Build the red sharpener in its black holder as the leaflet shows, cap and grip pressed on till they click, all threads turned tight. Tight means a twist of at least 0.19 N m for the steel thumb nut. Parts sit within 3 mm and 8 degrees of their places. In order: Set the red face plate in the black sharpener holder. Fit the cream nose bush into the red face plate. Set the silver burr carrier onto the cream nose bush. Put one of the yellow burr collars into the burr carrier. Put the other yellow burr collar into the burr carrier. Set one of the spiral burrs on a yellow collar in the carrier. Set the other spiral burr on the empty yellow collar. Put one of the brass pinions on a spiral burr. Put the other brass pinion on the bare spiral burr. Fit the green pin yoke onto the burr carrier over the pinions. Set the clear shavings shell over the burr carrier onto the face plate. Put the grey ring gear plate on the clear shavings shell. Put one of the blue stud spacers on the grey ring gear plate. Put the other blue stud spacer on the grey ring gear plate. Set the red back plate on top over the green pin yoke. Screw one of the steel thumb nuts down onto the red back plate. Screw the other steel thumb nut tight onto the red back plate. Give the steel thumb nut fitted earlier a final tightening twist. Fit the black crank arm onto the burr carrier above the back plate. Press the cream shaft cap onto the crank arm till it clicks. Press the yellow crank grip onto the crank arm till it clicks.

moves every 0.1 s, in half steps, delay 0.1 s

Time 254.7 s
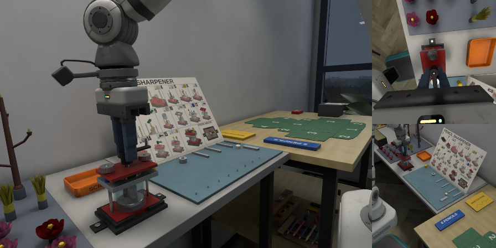C511 R470536348501600501430500572021e550432334

hold
hold
R500500500500500500510
R500500500500500500509
hold
hold
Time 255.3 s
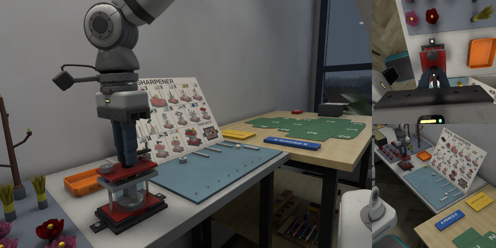C511 R471537348501600501430500572025e549432334

hold
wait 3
R502474501
R505452506500498500500
R522452525500488500500
R539472550500476500500
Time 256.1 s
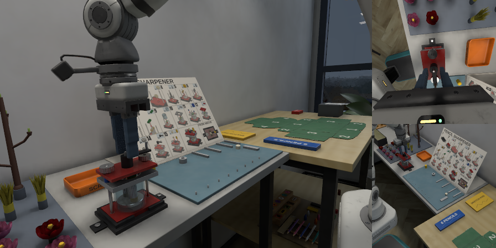C511 R471532348500600501430500571030e552431333

R552496568500460500500
R561514575500446500500
R565524581501444498500
R567526583500446500500
R567526583500446500500
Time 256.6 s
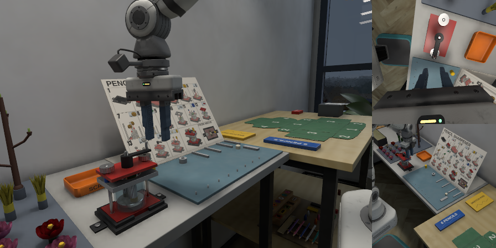C511 R485531366500600501408500540030e561428337

R567526583501446498500
R565526582501448498500
R565526582500448500500
R567526583500448500500
R567526583501446498500
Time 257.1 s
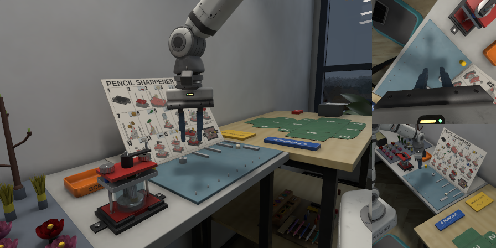C511 R503538388500600500400500492030e566427344

R567526583501446498500
R567528583500448500500
R567528583502448501500
R565526582502448501500
R565526582501446498500
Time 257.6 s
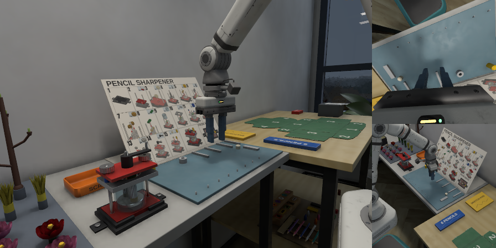C511 R522546410499600500416499446030e568429354

R564526584501448498500
R560524579502452501500
R552522568502456501500
R541516550501466498500
R527512533501478498500
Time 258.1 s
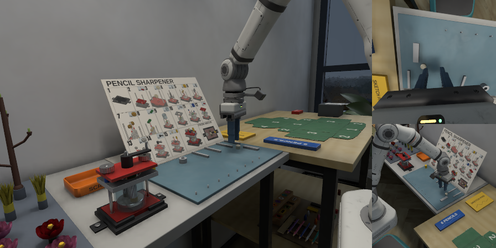C511 R538552430499600500448499414030e571434367

R512504516
R503500505502496501500
hold
R500500500500500500500
hold
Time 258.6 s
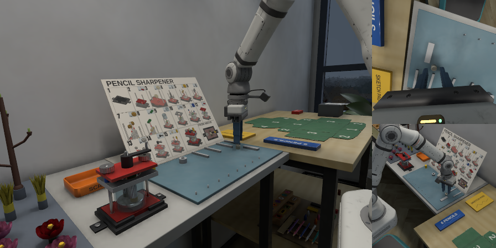C511 R542554435499600501458500409030e571435370

hold
hold
R500514500
R500526500
R500530500
R500522500
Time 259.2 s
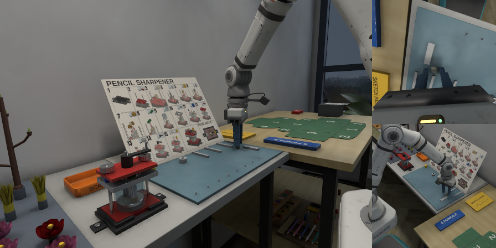C511 R542557435499600500458500409030e571436372

R500512500
hold
hold
R501500498500500500470
hold
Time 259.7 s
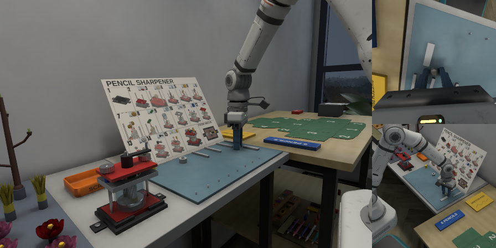C511 R542560435499600500458500409030e570437374

hold
hold
hold
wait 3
R498480499
R494460492
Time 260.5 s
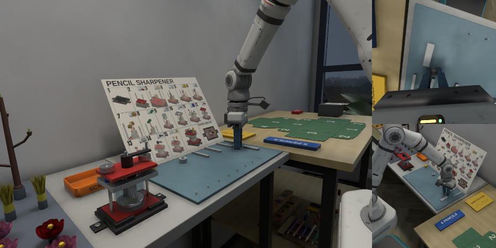C511 R542560435499600500458500409015e570437374

R478450470
R458452447
R444460431
R438466423
R435470418
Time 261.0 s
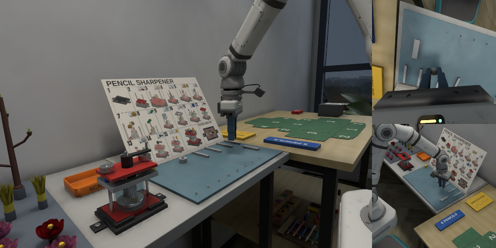C511 R534549425499600501458501409015e570432363

R435472418
R435472418
R435472419
R435472418
R435472418
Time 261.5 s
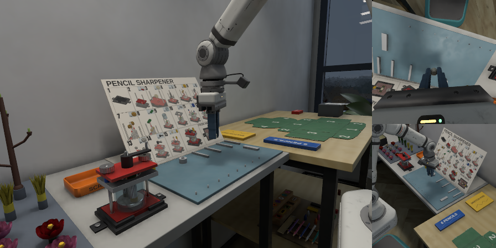C511 R516541403499600501458500409015e569428349

R435472418
R433472419
R433472419
R435472419
R435472419
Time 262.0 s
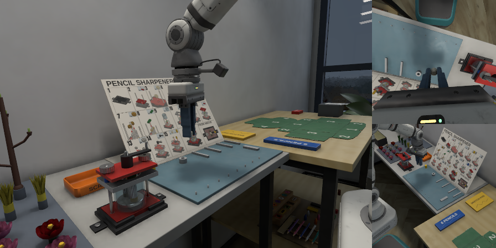C511 R498533381499600501458500409015e567427341

R435472419
R435472419
R438474421
R446480431
R454488444
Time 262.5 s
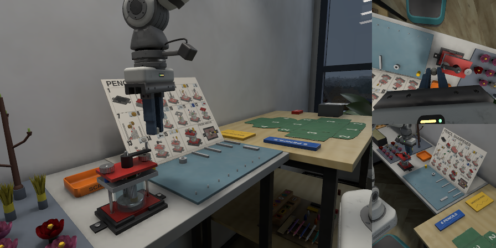C511 R481526360499600500458500409015e561428335

R462500455
R468510461
R479520473
R490526486
R497518495
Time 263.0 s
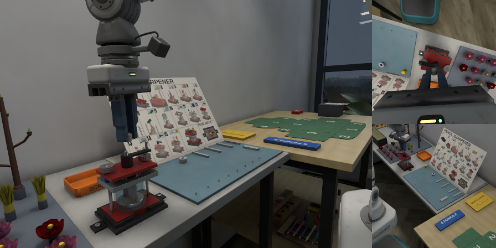C511 R471527348499600500458500409015e554430333

hold
R500500500
hold
hold
hold
hold
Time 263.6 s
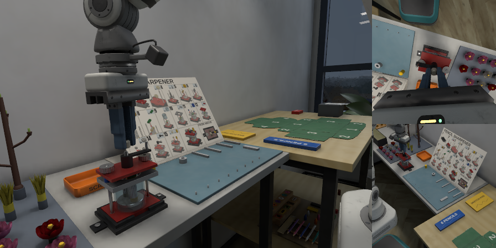C511 R470529348499600500458500409015e553430333

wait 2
R500504500
R500510500
R500510500
R500508500
R500508500
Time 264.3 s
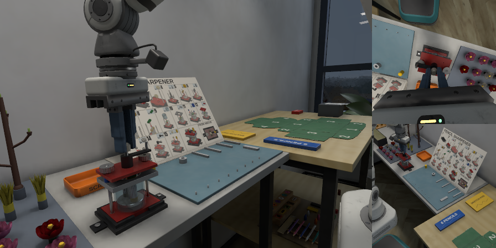C511 R470531348499600500458500409015e552431333

R500508500
R500510500
R500514500
R500516500
R502520501
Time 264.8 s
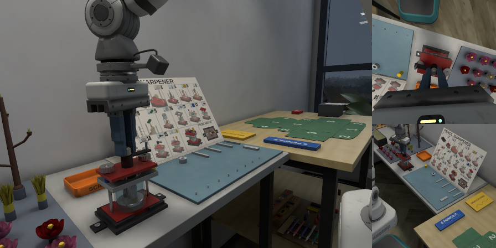C511 R470533348499600500458499409015e551431333

R502524501
R500528500
hold
R502524501
R502516501
R502508501
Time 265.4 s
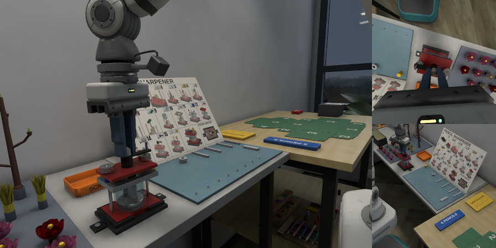C511 R470533348498600500458499409015e551431333

hold
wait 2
R502500501500500500500
R502494499
hold
R500494500
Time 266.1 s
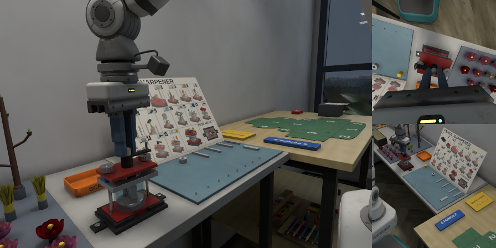C511 R470533348498600500458499409015e552431333

R500496500
hold
hold
R500498500
R500502500
hold
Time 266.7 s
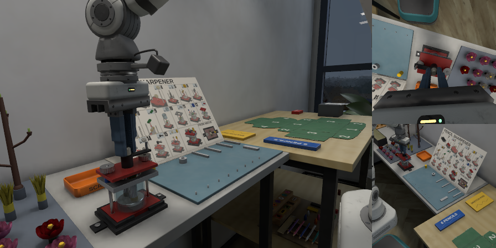C511 R470533348498600500458499409015e552431333

R500500500500500500510
hold
hold
hold
hold
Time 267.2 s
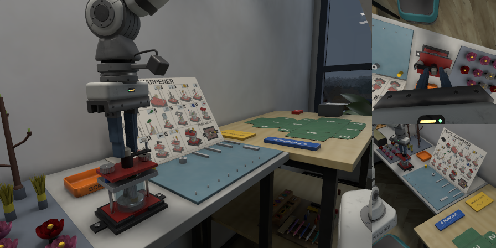C511 R470533348498600500458499409025e552431333

hold
R502478501
R502460507500500500505
R504466535
R505490564
R505520581
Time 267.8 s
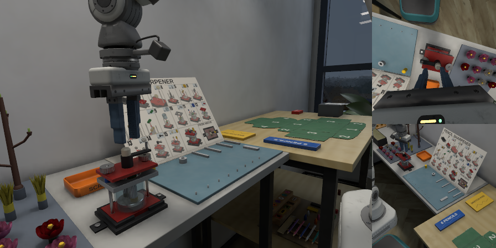C511 R471527352498600500458499409030e554430334

R506540583
R506550583
R506552583501500498500
R505550581
R506550575
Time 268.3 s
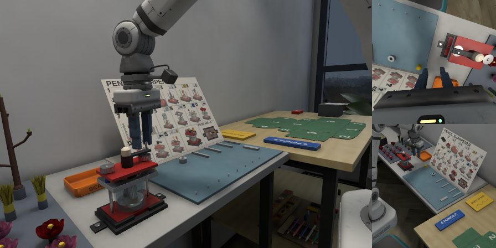C511 R473538375499600499458499409030e549434343

R506546562
R504542549
R501536532
R500528519
R502516507
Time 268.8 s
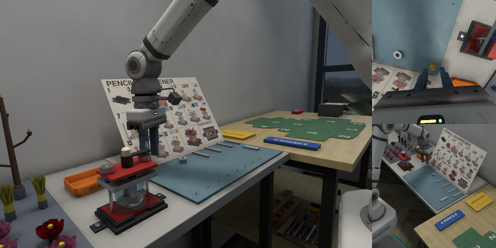C511 R474549388499600500458499409030e543439352

hold
hold
hold
hold
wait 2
R500518500
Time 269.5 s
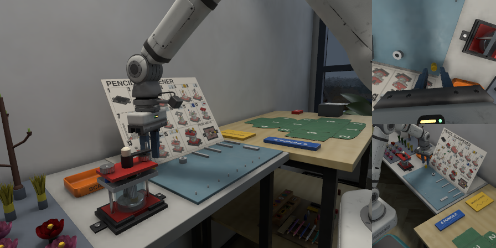C511 R474551389499600500458500409030e542440353

R500536500
R500540500
R500530500
R500516500
R500506500
